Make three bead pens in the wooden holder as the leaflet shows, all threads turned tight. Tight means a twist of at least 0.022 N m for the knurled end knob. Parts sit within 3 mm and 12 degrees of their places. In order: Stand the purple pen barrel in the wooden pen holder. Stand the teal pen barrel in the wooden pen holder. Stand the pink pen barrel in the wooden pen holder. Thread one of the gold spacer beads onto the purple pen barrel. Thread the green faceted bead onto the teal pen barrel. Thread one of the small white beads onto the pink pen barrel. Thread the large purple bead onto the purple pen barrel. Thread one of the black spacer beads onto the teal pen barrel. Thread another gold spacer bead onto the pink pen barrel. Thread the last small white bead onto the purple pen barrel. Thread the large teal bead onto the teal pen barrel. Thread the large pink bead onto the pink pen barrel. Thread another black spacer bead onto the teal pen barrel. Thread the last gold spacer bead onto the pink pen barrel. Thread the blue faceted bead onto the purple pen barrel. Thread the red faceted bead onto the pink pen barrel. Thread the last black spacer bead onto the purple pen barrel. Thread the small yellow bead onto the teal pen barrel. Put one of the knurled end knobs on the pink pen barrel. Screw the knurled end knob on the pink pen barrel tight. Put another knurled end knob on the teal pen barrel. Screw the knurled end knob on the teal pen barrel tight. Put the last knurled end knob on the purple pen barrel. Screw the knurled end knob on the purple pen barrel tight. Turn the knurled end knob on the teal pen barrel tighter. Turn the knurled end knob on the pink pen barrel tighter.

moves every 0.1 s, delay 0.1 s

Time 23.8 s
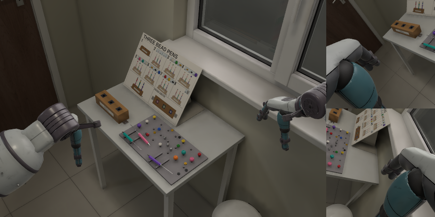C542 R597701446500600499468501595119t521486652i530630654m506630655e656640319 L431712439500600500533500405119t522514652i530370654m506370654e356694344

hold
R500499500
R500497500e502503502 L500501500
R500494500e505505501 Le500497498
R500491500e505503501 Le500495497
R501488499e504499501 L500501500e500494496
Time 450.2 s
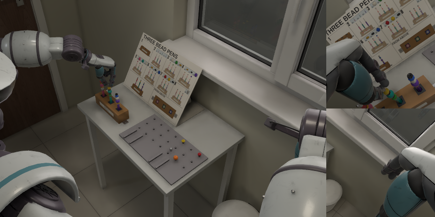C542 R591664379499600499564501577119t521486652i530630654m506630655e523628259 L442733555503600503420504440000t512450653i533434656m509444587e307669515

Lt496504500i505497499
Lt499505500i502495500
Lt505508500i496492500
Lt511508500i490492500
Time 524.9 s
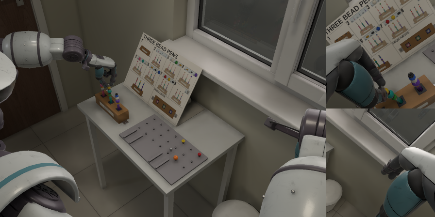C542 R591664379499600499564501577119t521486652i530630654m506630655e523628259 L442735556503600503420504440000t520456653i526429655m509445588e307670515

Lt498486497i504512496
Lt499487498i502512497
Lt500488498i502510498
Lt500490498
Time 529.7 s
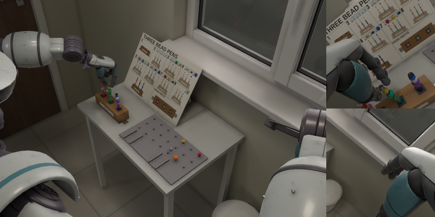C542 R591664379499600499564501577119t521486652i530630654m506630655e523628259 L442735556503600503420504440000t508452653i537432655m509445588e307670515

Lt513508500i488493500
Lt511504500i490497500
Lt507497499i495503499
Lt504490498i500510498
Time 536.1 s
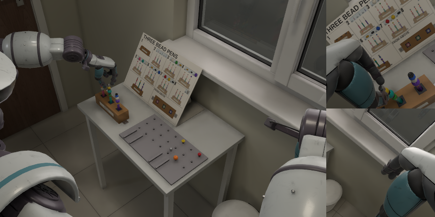C542 R591664379499600499564501577119t521486652i530630654m506630655e523628259 L442735556503600503420504440006t521461653i524424655m509445589e307670515

L500496500t500502501i499497500
L500485500m500500501
L504478496500501500500
L516480485500504500500
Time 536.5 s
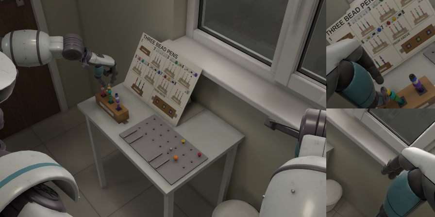C542 R591664379499600499564501577119t521486652i530630654m506630655e523628259 L442731556503600503420504440009t521463654i523421655m508446593e307669515

L528491474500508500500
L536503468500510500500e526504510
L538512466500510500500
L539517465500510500500
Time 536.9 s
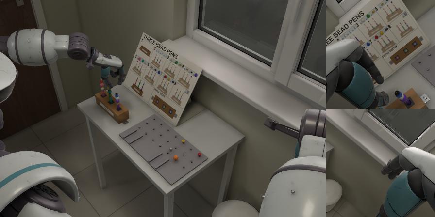C542 R591664379499600499564501577119t521486652i530630654m506630655e523628259 L453729545503600502414504449009t521463654i523421655m508446593e313670518

L538519465499511500500
L537520465500511500500
L537520465500511500500e533513506
L537521465500511500500e534512505
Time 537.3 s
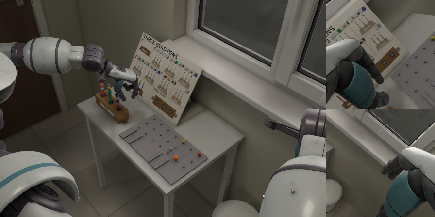C542 R591664379499600499564501577119t521486652i530630654m506630655e523628259 L469737531503600502407504463009t521463654i523421655m508446593e327675521

L538520466500510499500e535512504
L537521465500510499500
L537520465500511500500
L537519465500511500500
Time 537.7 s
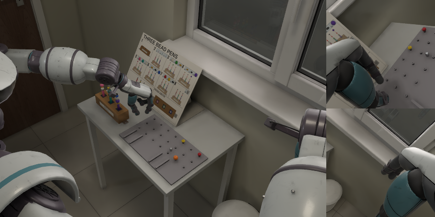C542 R591664379499600499564502577119t521486652i530630654m506630655e523628259 L484745517503600501403504477009t521463654i523421655m508446593e341681523

L538520465500511499500e539514498
L537521465500510499500e539513497
L537520466500510500500e540511496
L537520466500510500500
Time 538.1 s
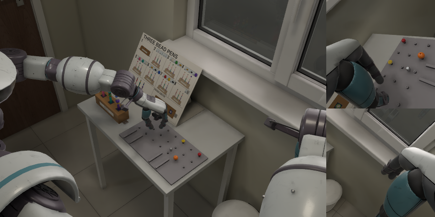C542 R591664379499600499564502577119t521486652i530630654m506630655e523628259 L499753503504600501400504492009t521463654i523421655m508446593e358686522

L534517469500510499500
L526514475500508499500
L518509484500505499500
L509504492
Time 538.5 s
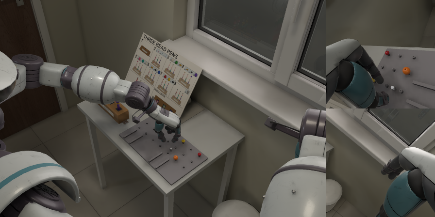C542 R591664379499600499564502577119t521486652i530630654m506630655e523628259 L512760491503600500400503505009t521463654i523421655m508446593e373691519

L502501498
hold
hold
L500506498
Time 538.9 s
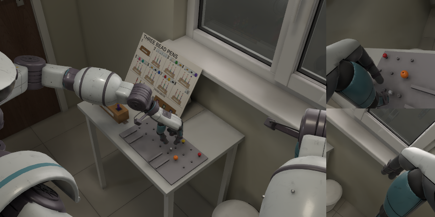C542 R591664379499600499564501577119t521486652i530630654m506630655e523628259 L513761490504600500400504506009t521463654i523421655m508446593e375693518

L501513497
L501517497e503505498
L500516499e502504498
L500514500
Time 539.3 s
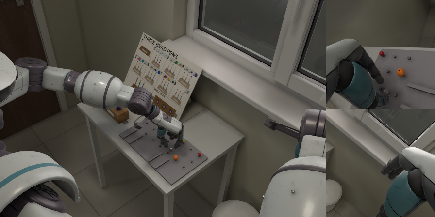C542 R591664379499600499564501577119t521486652i530630654m506630655e523628259 L513765489504600500400504506009t521463654i523421655m508446593e376695518

L499513500499500500500
L500508500
hold
hold
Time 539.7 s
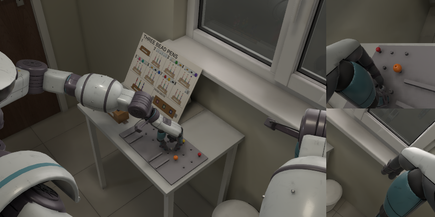C542 R591664379499600499564501577119t521486652i530630654m506630655e523628259 L513770489504600499400504506009t521463654i523421655m508446593e376696517

Lt500496500i500502500
Lt501493500i501505500
hold
Lt500494500i500505500
Lt500494499i500505500
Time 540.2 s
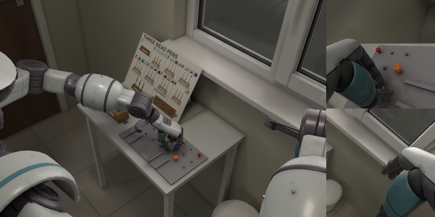C542 R591664379499600499564501577119t521486652i530630654m506630655e523628259 L513770489504600499400504506002t522457654i524425655m508446593e376697517

Lt500498499i500501499
Lt501495498i501504498m500500499
Lt501492497i501508497m500501496
Lt501491497i501509497
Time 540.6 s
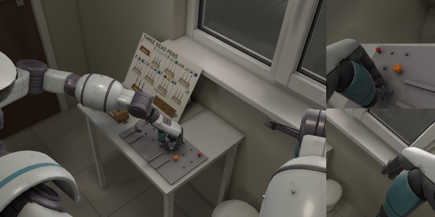C542 R591664379499600499564501577119t521486652i530630654m506630655e523628259 L513770489504600499400504506000t521456654i524426655m508446593e376697517

Lm500500496
Lm500500496
Lm500500496
Lm500500496
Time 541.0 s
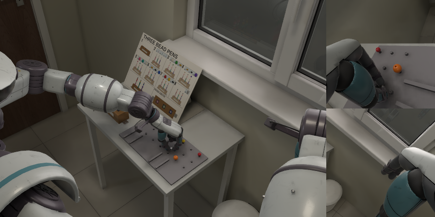C542 R591664379499600499564501577119t521486652i530630654m506630655e523628259 L513770489504600499400504506000t521455653i524427654m508446588e376697517

Lt501494498i501506498
Lt500498500i500502500m500500501
Lt500501500i500499500
Lm500500502
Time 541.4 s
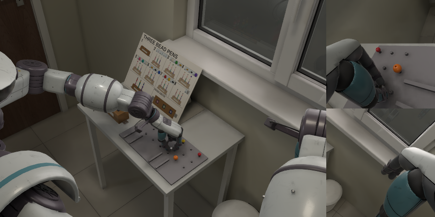C542 R591664379499600499564501577119t521486652i530630654m506630655e523628259 L513770489504600499400504506000t521455653i524427654m508446584e376697517

Lt500501500i500499500m500500501
Li500499500m500500501
Lt500501500i499498500
Li500499500
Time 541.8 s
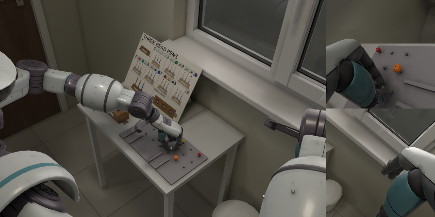C542 R591664379499600499564501577119t521486652i530630654m506630655e523628259 L513770489504600499400504506001t521457653i524425655m509446586e376697517

hold
Lt500503500m500500503
hold
Li499499500
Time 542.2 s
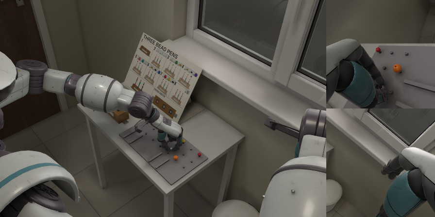C542 R591664379499600499564501577119t521486652i530630654m506630655e523628259 L513770489504600499400504506002t521458653i524424655m509446587e376697517

Lm500500503
Li500499500
Lm500500503
hold
L500500501
L501500501
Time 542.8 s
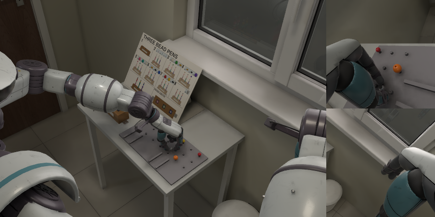C542 R591664379499600499564501577119t521486652i530630654m506630655e523628259 L513770489504600499400504506005t521460653i524423655m509446593e376697517

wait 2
Lt501499500i500501500
Lt500495500i500504500
hold
Lt500496500i500504500
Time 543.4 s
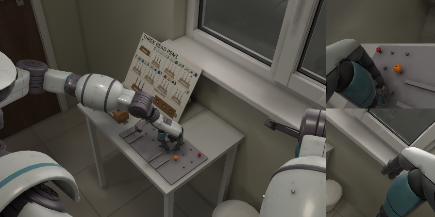C542 R591664379499600499564501577119t521486652i530630654m506630655e523628259 L514770489504600499400504506003t521459653i524424655m509446593e376696517

Lt500501500i500501500
Lt501497499i501503499m500500499
Lt501493498i501506498m500500496
Lt501491498i501507498
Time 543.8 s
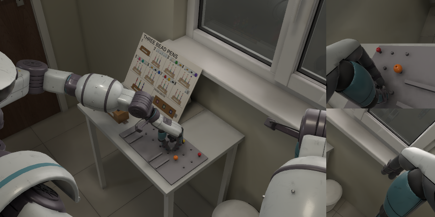C542 R591664379499600499564501577119t521486652i530630654m506630655e523628259 L514770489504600499400504506000t521457653i524427655m509446593e376696517

Lt501492498m500500496
Li501507498m500500496
Lm500500496
Lm500500496
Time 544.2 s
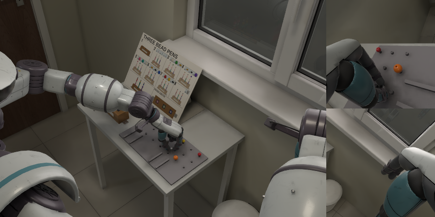C542 R591664379499600499564501577119t521486652i530630654m506630655e523628259 L514770489504600499400504506000t521455653i524427655m509446588e376696517

hold
Lm500500496
hold
L500499500m500500496
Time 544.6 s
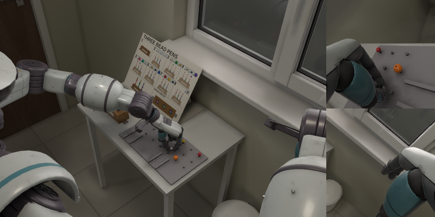C542 R591664379499600499564501577119t521486652i530630654m506630655e523628259 L514770489504600499400504506000t521455653i524427655m509446583e376696517

L500498500
L500496500m500499498
L500495500
L500494500
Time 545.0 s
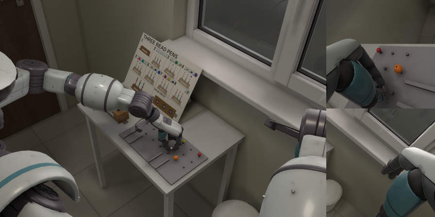C542 R591664379499600499564501577119t521486652i530630654m506630655e523628259 L514769489504600499400504506000t521455653i524427655m509446580e376696517

L500496500
hold
hold
L500491501
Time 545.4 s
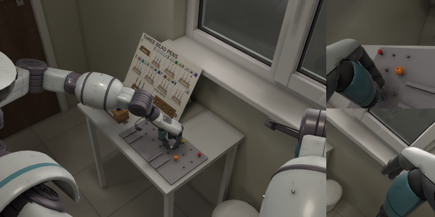C542 R591664379499600499564501577119t521486652i530630654m506630655e523628259 L514767489504600499400504506000t521455653i524427655m509445579e376696517

L498482502
L489475510501497500500
L477475518500493500500
L468476527500490499500e462487509
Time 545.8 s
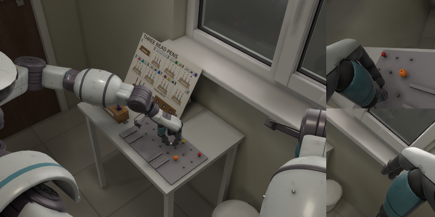C542 R591664379499600499564501577119t521486652i530630654m506630655e523628259 L513763490504600499400504505000t521455653i524427655m509445579e374693518

L463479531500489498500e457487508
L462482532500488499500e456487506
L462482532500488499500
L463480532500488499500
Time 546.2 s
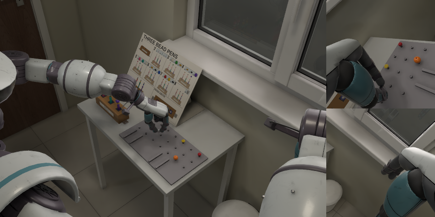C542 R590664379499600499564501577119t521486652i530630654m506630655e523628259 L498753502506600501401506489000t521455653i524427655m509445579e357688522

L462481532501488499500
L462481532501488499500
L462482532501488499500e460486498
L462481532500488499500e462484497
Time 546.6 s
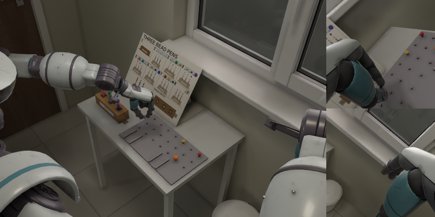C542 R591664379499600499564501577119t521486652i530630654m506630655e523628259 L483745516508600503404508472000t521455653i524427655m509445579e340684521

L463481532500488499500e463483496
L463481532501488499500
L462481532501488499500
L462481532501488499500
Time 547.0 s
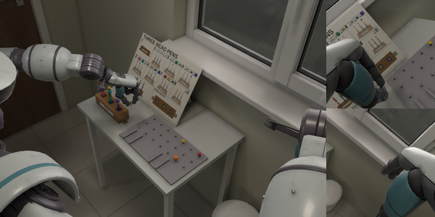C542 R591664379499600499564501577119t521486652i530630654m506630655e523628259 L467737529509599505411511457000t521455653i524427655m509445579e324678520

L464482530501489500500
L471486524501491500500
L480490518501493500500
L489495510
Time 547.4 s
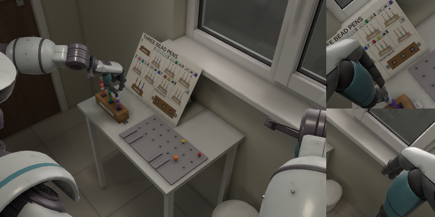C542 R591664379499600499564501577119t521486652i530630654m506630655e523628259 L454730540510599508418512445000t521455653i524427655m509445579e311674516

Le498494500
hold
hold
hold
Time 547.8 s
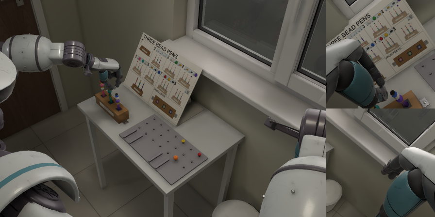C542 R591664379499600499564501577119t521486652i530630654m506630655e523628259 L450728543510599509420513441000t521455653i524427655m509445579e309672516

L501502499
L502504499
L502505498
L502505499
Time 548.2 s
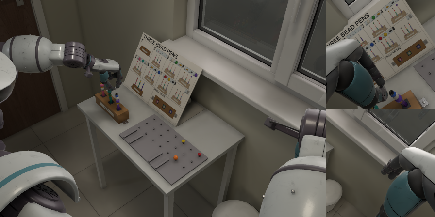C542 R591664379499600499564501577119t521486652i530630654m506630655e523628259 L451729543509599509420513441000t521455653i524427655m509445579e310672516

L502505498
L502505498499500500500
L502505499
L501505500
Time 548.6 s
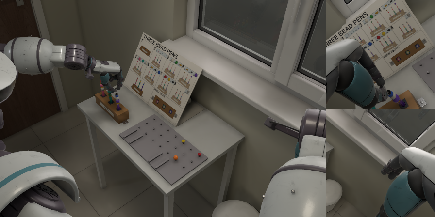C542 R591664379499600499564501577119t521486652i530630654m506630655e523628259 L451731542509599508420512441000t521455653i524427655m509445579e310673516

L501504500
L500503499
L500503499
hold
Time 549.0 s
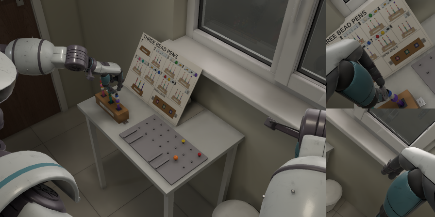C542 R591664379499600499564501577119t521486652i530630654m506630655e523628259 L452733542509599508420512441000t521455653i524427655m509445579e311674516

L500502500
hold
L500502500
L500502500
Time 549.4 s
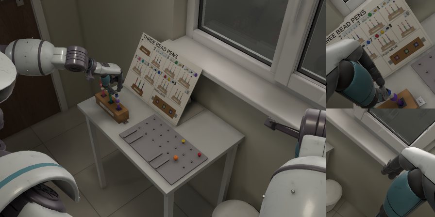C542 R591664379499600499564501577119t521486652i530630654m506630655e523628259 L452733542509599508420512441000t521455653i524427655m509445579e311674516

L500502500
L500502500
L500500500
hold
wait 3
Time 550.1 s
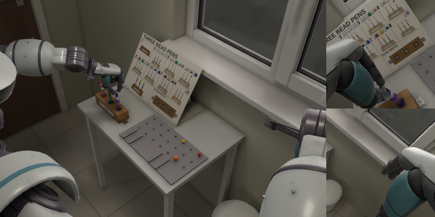C542 R591664379499600499564501577119t521486652i530630654m506630655e523628259 L452734542509599508420512441000t521455653i524427655m509445579e311674516

hold
L501500501
L501500502
L501500502
L500500502
hold
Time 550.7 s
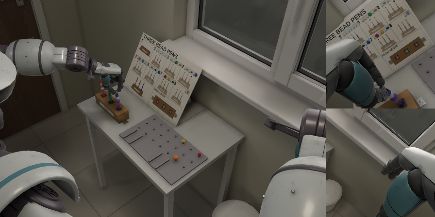C542 R591664379499600499564501577119t521486652i530630654m506630655e523628259 L452734543509599508420512441000t521455653i524427655m509445579e311674516

L500500501
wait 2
Lt501496499i501504499m500500502
Lt500504500i501496500m500500503
Li500495500m500500504
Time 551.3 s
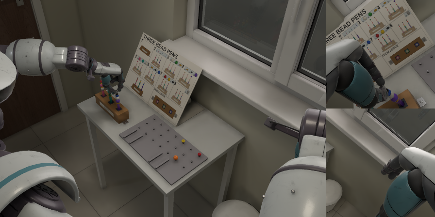C542 R591664379499600499564501577119t521486652i530630654m506630655e523628259 L452734543509599508420512441000t521455653i524427655m509445580e311674516

Lt500504500
Li499498500m500500503
Lt501501500
Lt501499500i499501500m500500502
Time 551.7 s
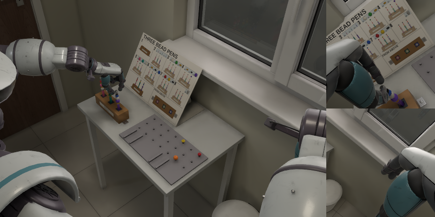C542 R591664379499600499564501577119t521486652i530630654m506630655e523628259 L452734543509599508420512441005t521459653i524422655m509445584e311674516

Lt501496499i500505499m500500502
Lt501490498i501510498
Lt502487498i502512498
Lt499489498i502511498m500500501
hold
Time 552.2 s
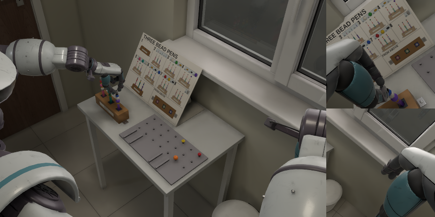C542 R591664379499600499564501577119t521486652i530630654m506630655e523628259 L452734543509599508420512441000t522455652i524427654m509445586e311674516

L500501500t498490497
Lt498489497i503511497
Lt497488498i504511497
Lt498488498i505512497m500500501
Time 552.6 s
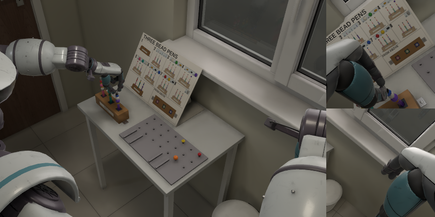C542 R591664379499600499564501577119t521486652i530630654m506630655e523628259 L452734543509599508420512441000t520455653i525427655m509445587e311674516

Lt500487498i504512497
Lt501487498i502512497
hold
Lt498499500i503501500
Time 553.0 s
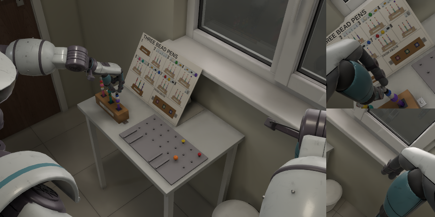C542 R591664379499600499564501577119t521486652i530630654m506630655e523628259 L452734543509599508420512441000t513451653i532431655m509445588e311674516

Lt496501500i505499500
Lt497503500i505498500
Lt500505500i501495500
Lt506508500i494493500
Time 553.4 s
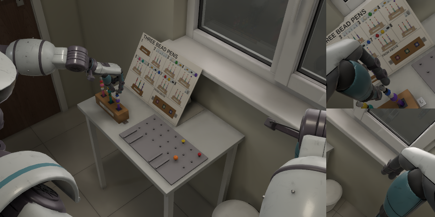C542 R591664379499600499564501577119t521486652i530630654m506630655e523628259 L452734543509599508420512441000t508450653i537431655m509445588e311674516

Lt512508500i489492500
Lt512506500i488495500
Lt509500499i493500499
Lt505493498i498507498
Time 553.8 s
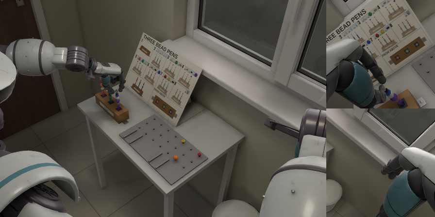C542 R591664379499600499564501577119t521486652i530630654m506630655e523628259 L452734543509599508420512441004t518458653i527423655m509445588e311674516

Lt502488498i501512498
Lt499489498i502512498
hold
Lt498490498
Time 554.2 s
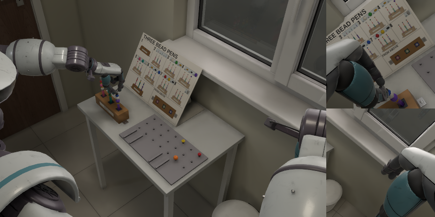C542 R591664379499600499564501577119t521486652i530630654m506630655e523628259 L452734543509599508420512441000t522455653i524427655m509445588e311674516

Lt498489497i502510496
Lt498489497i503511496
Lt498488497i504511497
Lt499487497i504511497
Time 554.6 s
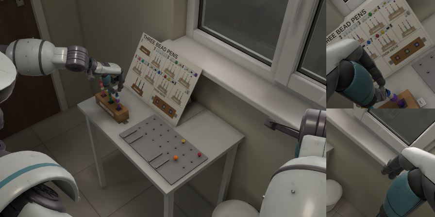C542 R591664379499600499564501577119t521486652i530630654m506630655e523628259 L452734543509599508420512441000t518454653i526428655m509445588e311674516

Lt500487498i503511497
Li502511497
Lt498498500i503502500
Lt497500500i504500500
